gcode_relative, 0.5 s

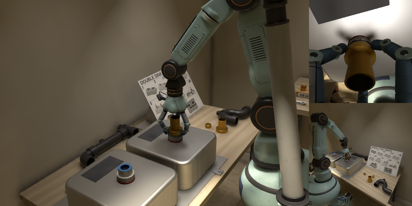R 305 -33 168, 0 0 -100, -83 -56 0, 55, tips 0 -37 146, 35 10 145, -24 24 145. Base. Camera -51 947 725, 38 -84 -39, -92 -39 -5

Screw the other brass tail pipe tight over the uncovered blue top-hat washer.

G91 G1 X0.3 Y0.3 Z3.6 A0.0 B0.0 C0.0 S68.2
M100 (thumb) 0.0 -4.6 0.6
M100 (index) 0.5 8.6 1.2
M100 (middle) -10.7 -3.9 0.9
